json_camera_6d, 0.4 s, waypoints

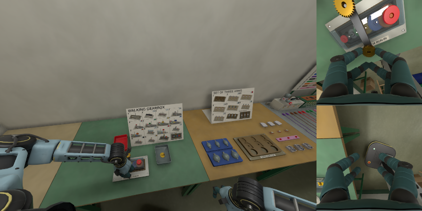R 291 446 480, 0 76 65, 13 65 -75, 41, tips 19 -29 131, 19 28 131, -19 28 131, -19 -29 131. L -187 384 604, -1 79 62, 96 19 -22, 22, tips 18 18 130, 19 -20 131, -19 -6 126, -19 5 126. Base. Camera 780, 0 -76 -66
{"right": {"position": [0.291, 0.446, 0.480], "rotation": [0.992, -0.082, 0.098, 0.128, 0.646, -0.752], "gripper": 0.041, "thumb": [0.019, -0.029, 0.131], "index": [0.019, 0.028, 0.131], "middle": [-0.019, 0.028, 0.131], "ring": [-0.019, -0.029, 0.131]}, "left": {"position": [-0.187, 0.384, 0.604], "rotation": [0.288, -0.588, 0.756, 0.958, 0.186, -0.220], "gripper": 0.022, "thumb": [0.018, 0.018, 0.130], "index": [0.019, -0.020, 0.131], "middle": [-0.019, -0.006, 0.126], "ring": [-0.019, 0.005, 0.126]}, "base": [0.000, 0.000, 0.000]}

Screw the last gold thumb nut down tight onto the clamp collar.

{"right": {"position": [0.291, 0.446, 0.480], "rotation": [0.992, -0.083, 0.098, 0.128, 0.646, -0.753], "gripper": 0.041, "thumb": [0.019, -0.029, 0.131], "index": [0.019, 0.029, 0.131], "middle": [-0.019, 0.029, 0.131], "ring": [-0.019, -0.029, 0.131]}, "left": {"position": [-0.201, 0.375, 0.614], "rotation": [0.974, -0.104, 0.202, 0.221, 0.639, -0.737], "gripper": 0.007, "thumb": [0.018, -0.002, 0.122], "index": [0.019, 0.009, 0.117], "middle": [-0.019, 0.007, 0.119], "ring": [-0.019, -0.008, 0.118]}, "base": [0.000, 0.000, 0.000]}
